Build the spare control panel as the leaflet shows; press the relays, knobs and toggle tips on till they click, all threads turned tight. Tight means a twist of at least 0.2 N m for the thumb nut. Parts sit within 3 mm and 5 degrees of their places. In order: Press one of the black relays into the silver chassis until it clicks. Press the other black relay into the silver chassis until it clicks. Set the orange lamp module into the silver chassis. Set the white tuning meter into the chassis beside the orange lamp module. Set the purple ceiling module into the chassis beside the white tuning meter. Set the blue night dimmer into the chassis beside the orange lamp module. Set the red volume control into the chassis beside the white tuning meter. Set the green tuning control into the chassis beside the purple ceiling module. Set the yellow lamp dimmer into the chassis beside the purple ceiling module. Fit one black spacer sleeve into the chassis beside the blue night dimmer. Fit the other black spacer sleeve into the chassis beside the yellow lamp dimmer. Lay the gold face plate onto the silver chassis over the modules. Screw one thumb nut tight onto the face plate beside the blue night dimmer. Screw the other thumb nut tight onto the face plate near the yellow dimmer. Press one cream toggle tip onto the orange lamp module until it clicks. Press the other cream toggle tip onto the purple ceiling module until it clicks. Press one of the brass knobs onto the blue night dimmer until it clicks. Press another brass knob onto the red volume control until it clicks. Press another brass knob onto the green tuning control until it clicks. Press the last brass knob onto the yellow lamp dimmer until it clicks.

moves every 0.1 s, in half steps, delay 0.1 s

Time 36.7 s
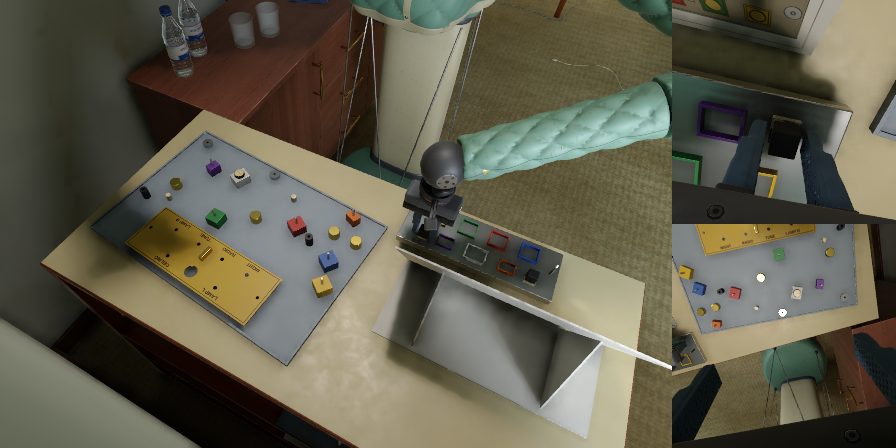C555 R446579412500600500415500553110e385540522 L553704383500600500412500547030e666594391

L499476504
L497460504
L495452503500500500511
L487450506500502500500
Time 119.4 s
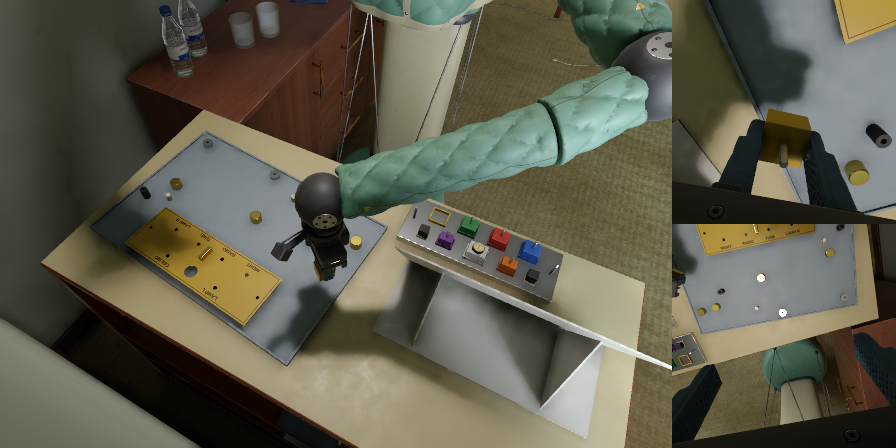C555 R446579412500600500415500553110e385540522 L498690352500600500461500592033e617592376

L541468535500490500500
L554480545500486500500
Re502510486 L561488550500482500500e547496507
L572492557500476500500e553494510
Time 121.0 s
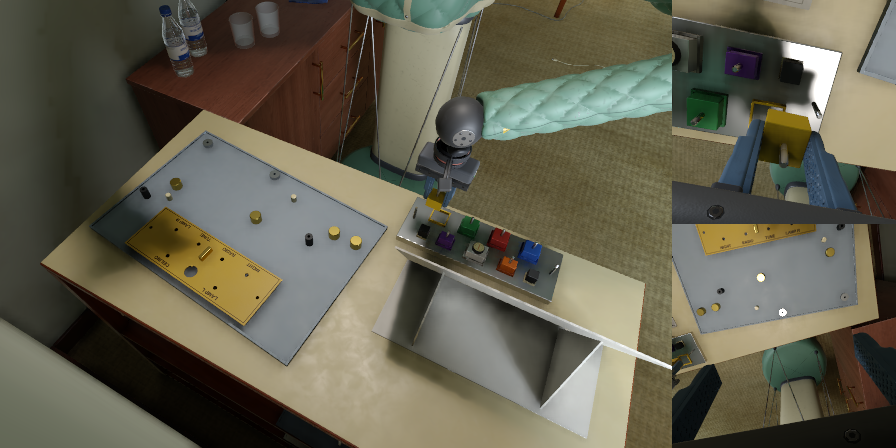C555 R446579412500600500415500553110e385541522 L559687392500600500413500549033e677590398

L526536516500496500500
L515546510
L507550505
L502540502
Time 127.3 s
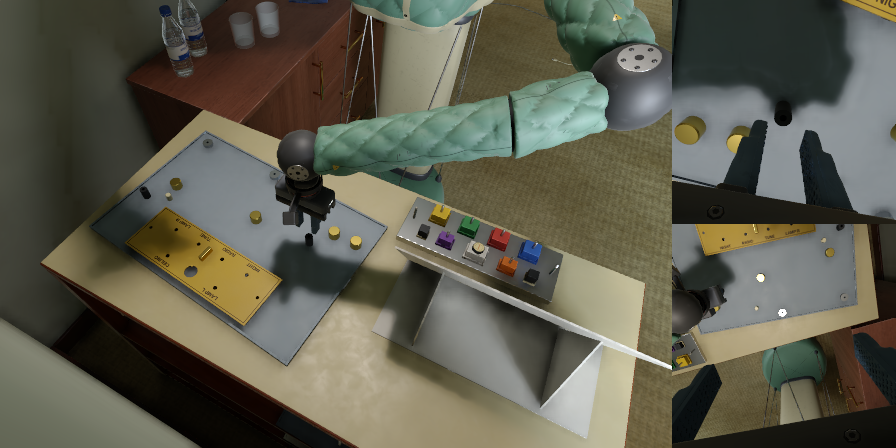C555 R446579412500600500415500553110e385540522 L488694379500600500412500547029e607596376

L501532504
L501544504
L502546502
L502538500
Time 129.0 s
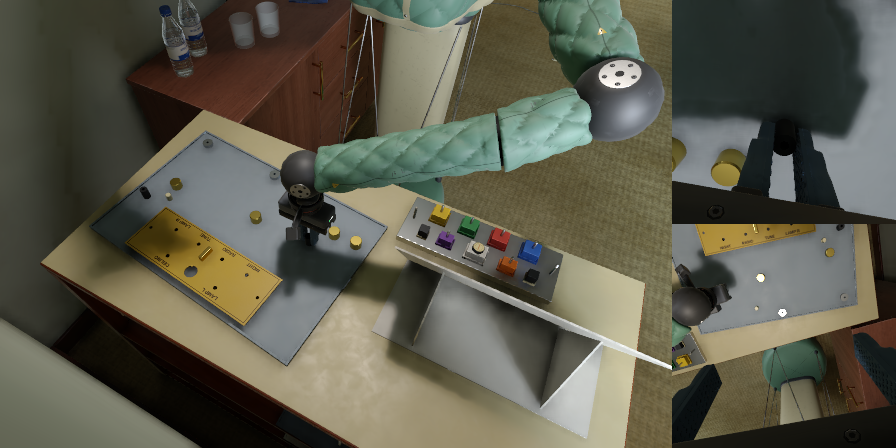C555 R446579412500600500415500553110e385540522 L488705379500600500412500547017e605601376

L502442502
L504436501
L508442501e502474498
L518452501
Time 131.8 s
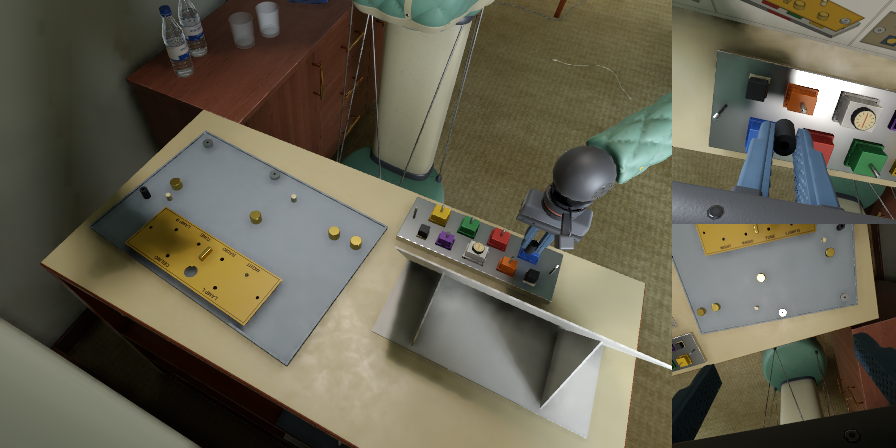C555 R446579412500600500415500553110e385539522 L605685360499600500412499547017e708591425

L568510490
L554520494
L537524497
L522524499
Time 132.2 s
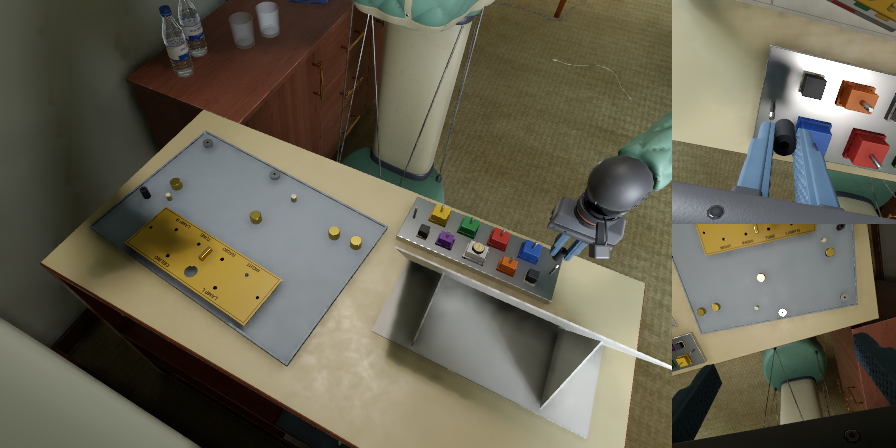C555 R446579412500600500415500553110e385539522 L617689358500600500412500547017e712592431

L510518501
L502510502
hold
hold
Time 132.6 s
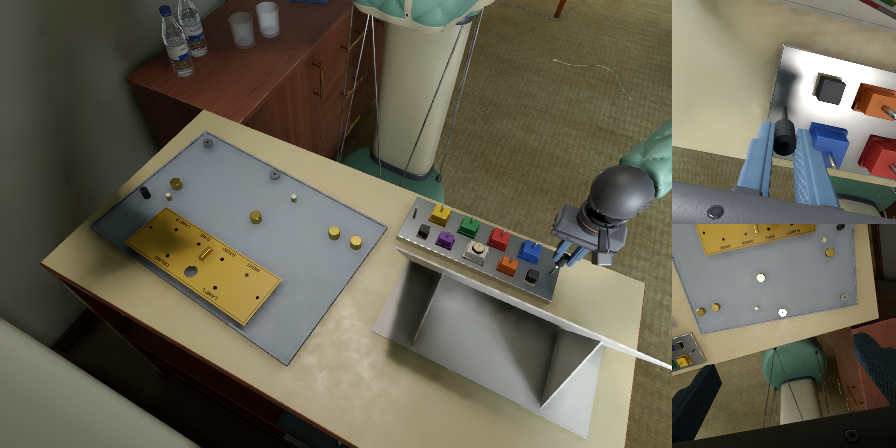C555 R446579412500600500415500553110e385539522 L619692358500600500412500547017e712592431

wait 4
L497496504
hold
hold
hold
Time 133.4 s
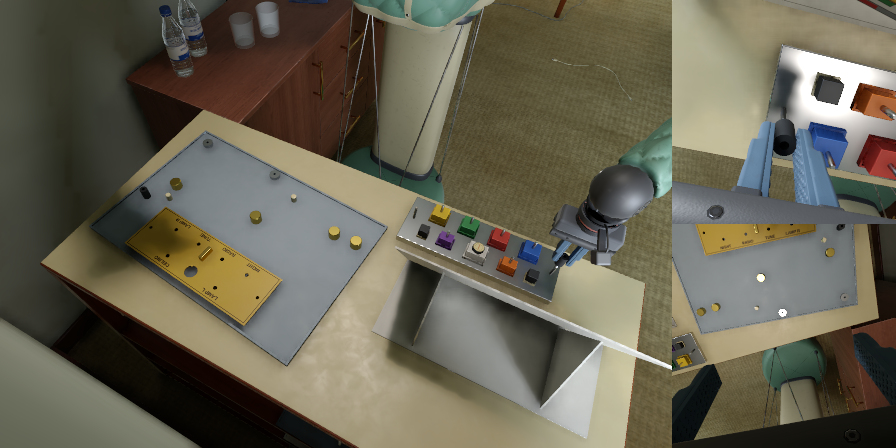C555 R446579412500600500415500553110e385539522 L618692358500600500412500547017e712592431

L500498502
L501500504
L501502504
L500502502
L498504502
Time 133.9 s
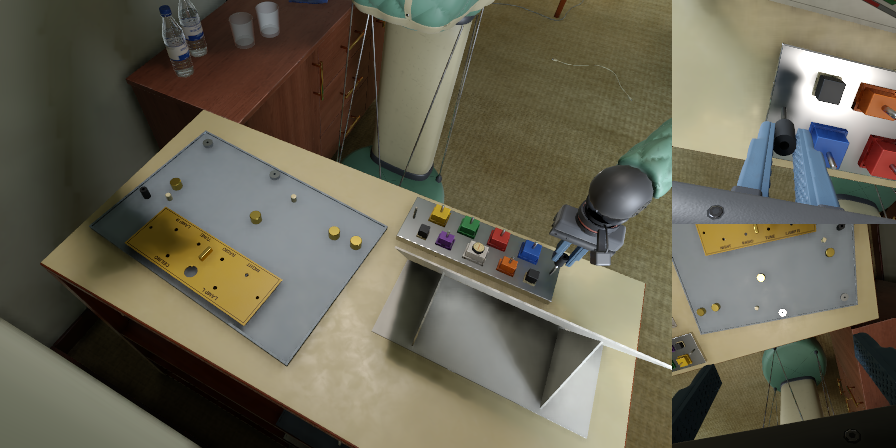C555 R446579412500600500415500553110e385539522 L619693358500600500412500547017e712592431

L500506502
L499512504
L499516504
L500522502
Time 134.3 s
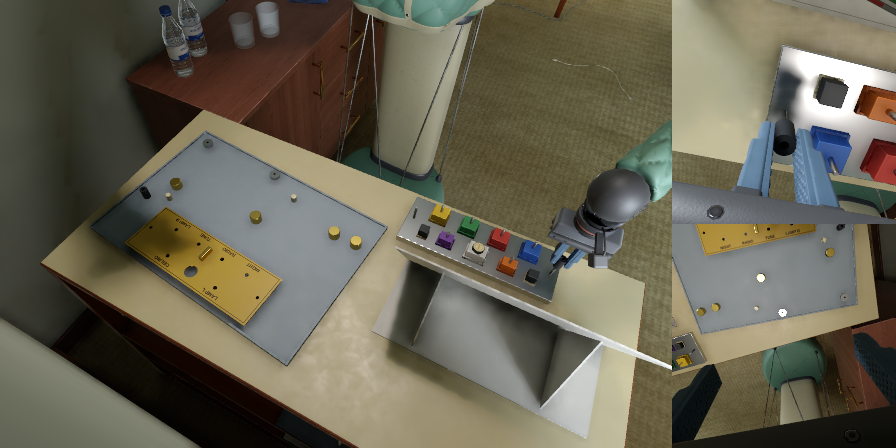C555 R446579412500600500415500553110e385539522 L618695358500600500412500547017e712592430

L500528502
L500538502
L498524502
L499514504
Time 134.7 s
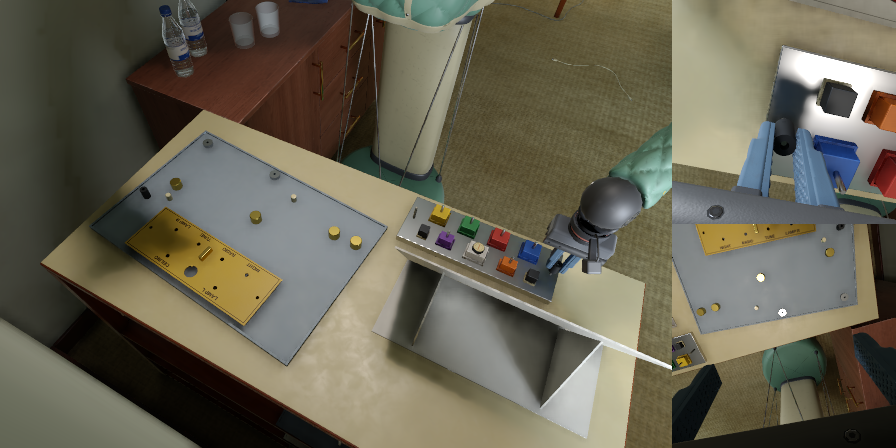C555 R446579412500600500415500553110e385539522 L618702358500600500412500547017e710593428

L499506504
L499500504
hold
hold
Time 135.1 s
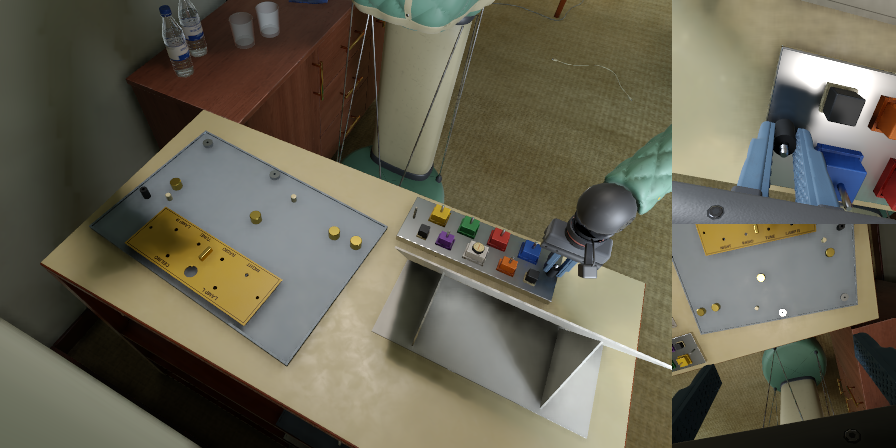C555 R446579412500600500415500553110e385539522 L618704358500600500412500547017e709593428

hold
L500498502500500500510
L500498502500500500509
hold
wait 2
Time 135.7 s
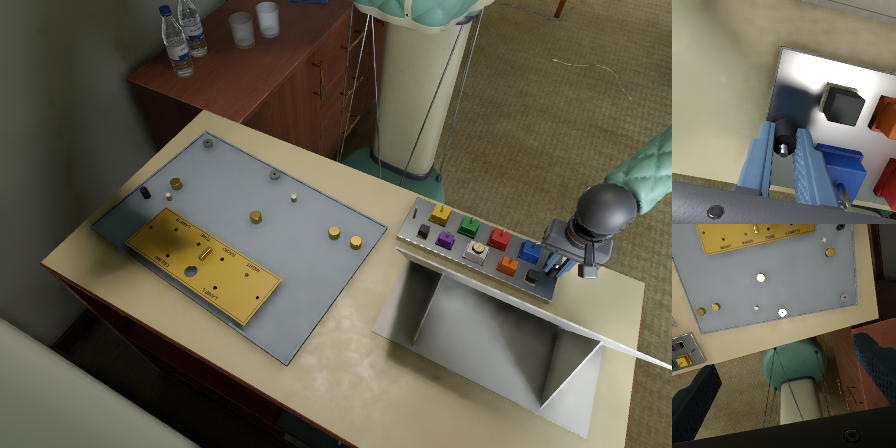C555 R446579412500600500415500553110e385539522 L618704358500600500412500547017e709593427

hold
L499496504
hold
L499490504
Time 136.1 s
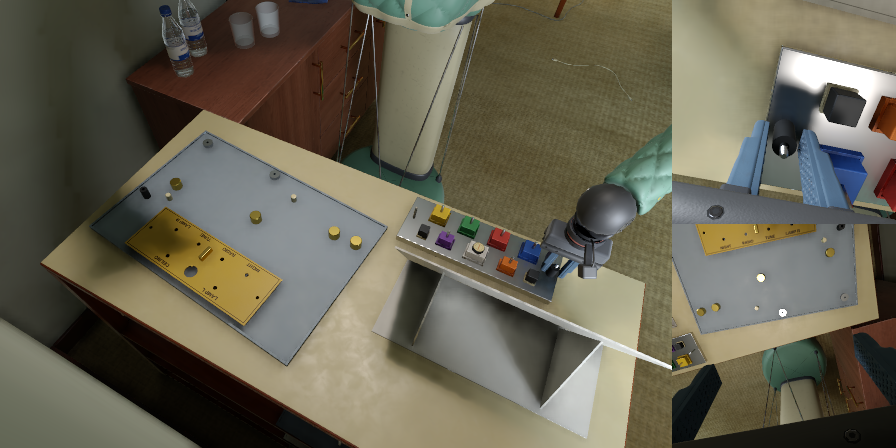C555 R446579412500600500415500553110e385539522 L618704358500600500412500547026e709593427

L500480502
L500466502
L497452504
L489448506500500500503
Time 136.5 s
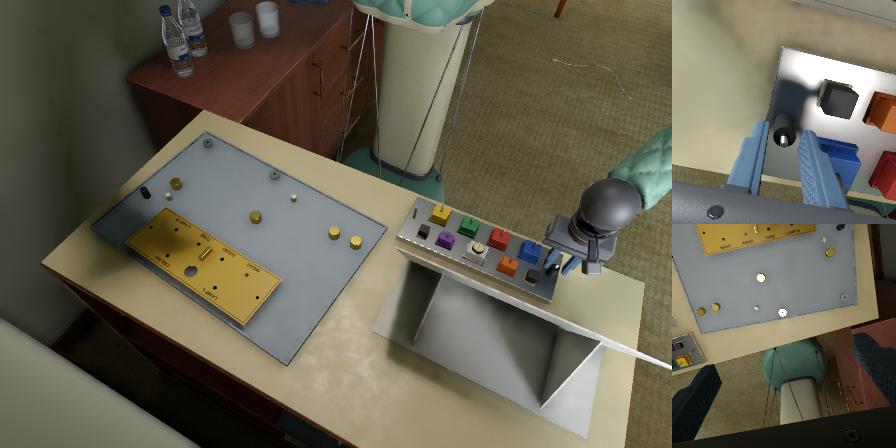C555 R446579412500600500415500553110e385539522 L618698358500600500412500547026e711592430

L479452507
L466458509
L455466513
L441474515
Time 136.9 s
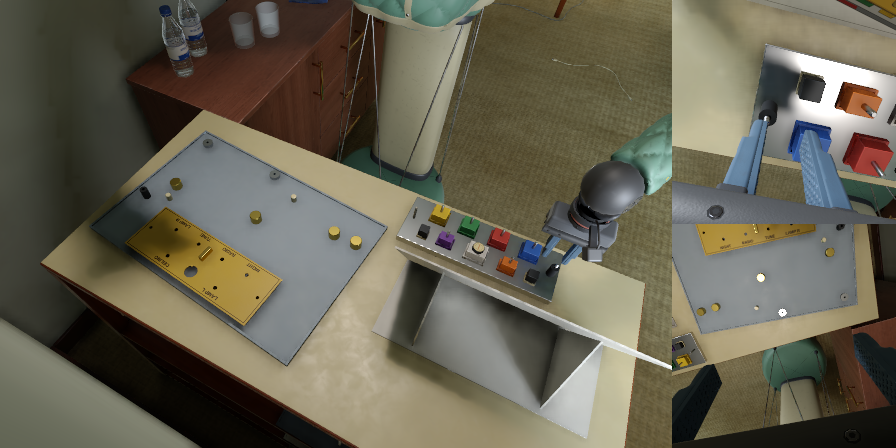C555 R446579412500600500415500553110e385539522 L612690360500600500412500547029e710592428

L431482518e461496450
Re502512484 L418488522e448494440
L405492524e441494432
L397496525e432496427
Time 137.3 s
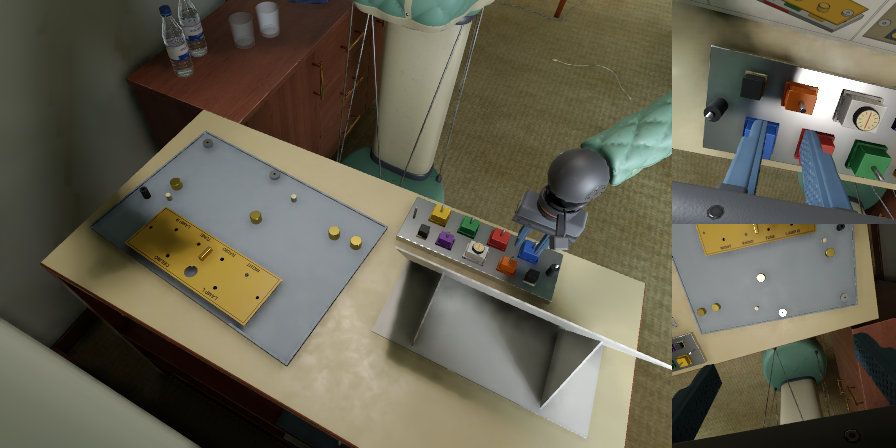C555 R446579412500600500415500553110e385540522 L595688363500600500412500547029e702591419

L388496530
L388496530
L390496530
L389496528e406500427
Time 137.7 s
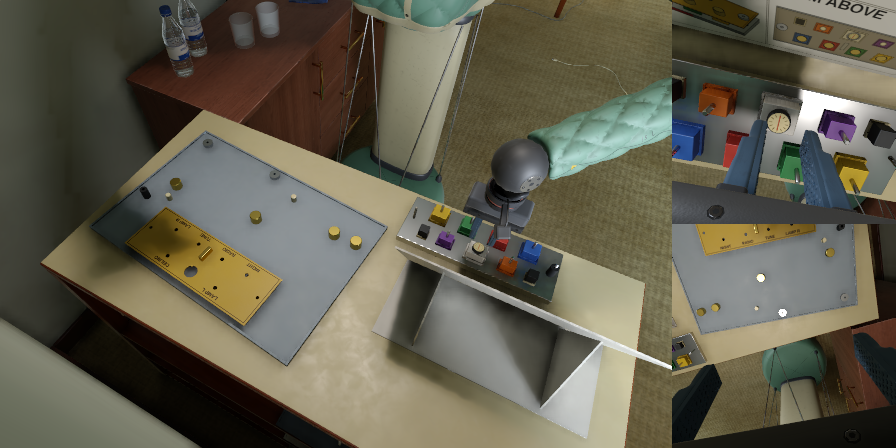C555 R446579412500600500415500553110e385540522 L572688369500600500412500547029e687591404

L389496528e398496428
L389496528e393496431
L386496529
L388496530
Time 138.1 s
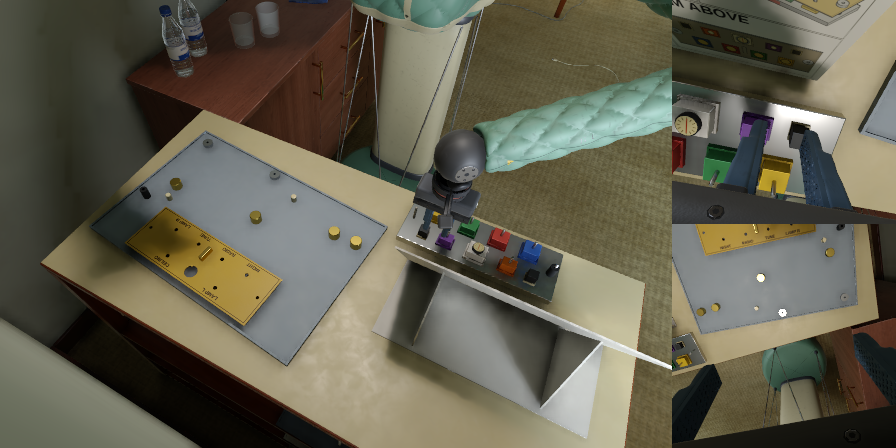C555 R446579412500600500415500553110e385541522 L548688374500600500412500547029e667590391

L391496528
L388498530e382510452
L388496530e381506456
L388496530e382504462
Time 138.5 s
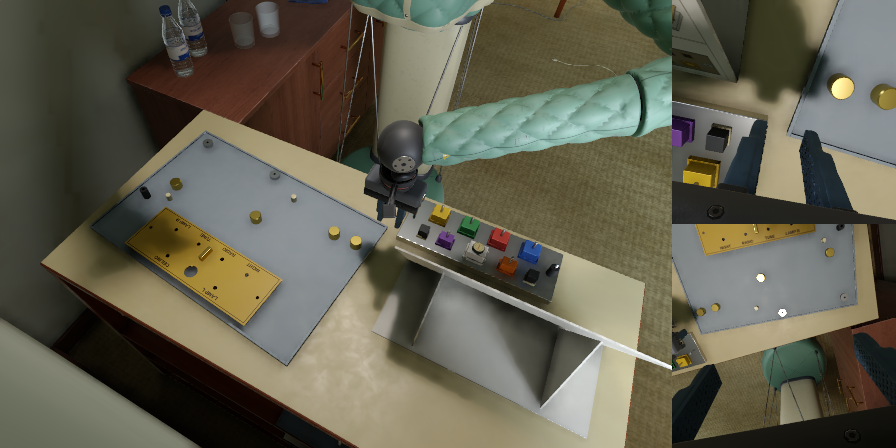C555 R446578412500600500415500553110e385540522 L528687379500600500412500547029e651591384

Re502516486 L390500530e381514468
L387492525e381510474
L388498530e376516479
L390498530e383514484
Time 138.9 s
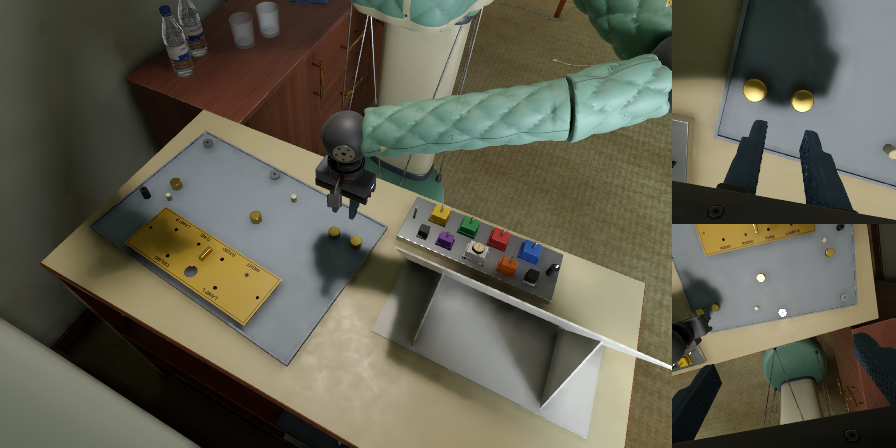C555 R446579412500600500415500553110e385540522 L505688385500600500412500547029e627591378

L389494528e378512490
L389496528e375516495
L389494528e381514500
Re504504488 L390500530e380520506
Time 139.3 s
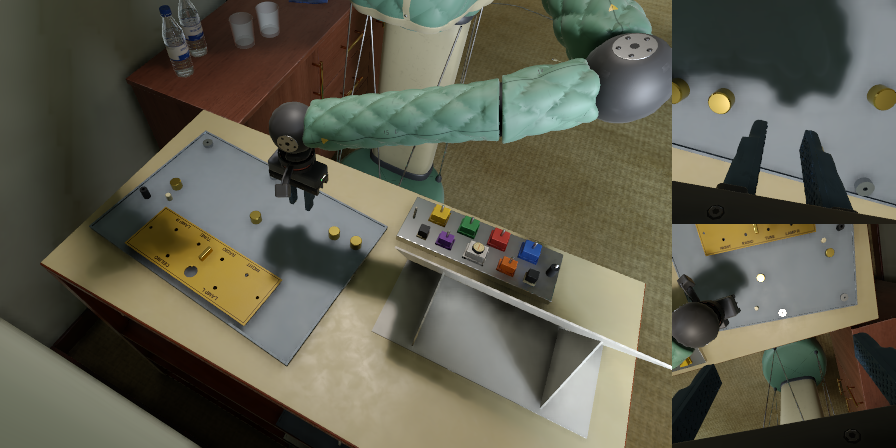C555 R446579412500600500415500553110e385540522 L481687390500600500412500547029e604593375

L389496528e383520511
L389494528e382522517
L391498528e379522522
L393498528e383516527
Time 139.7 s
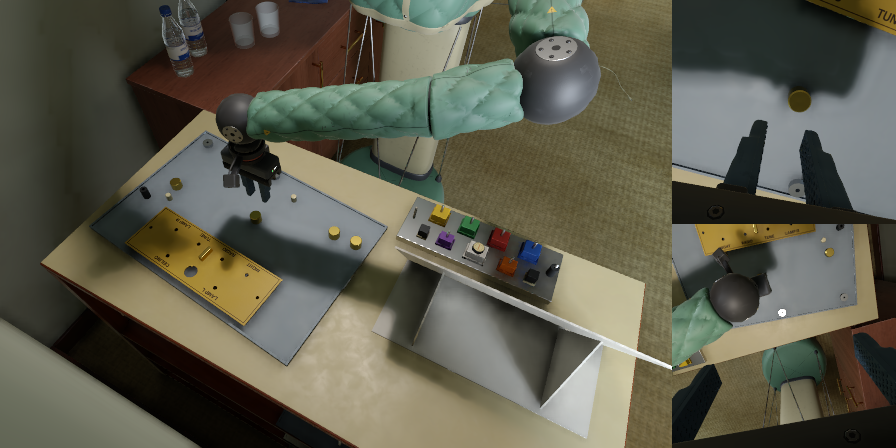C555 R446579412500600500415500553110e385540522 L458687396501600500412500547029e580595377

L391498528
L391496528
L393496526
L393496526e383522549
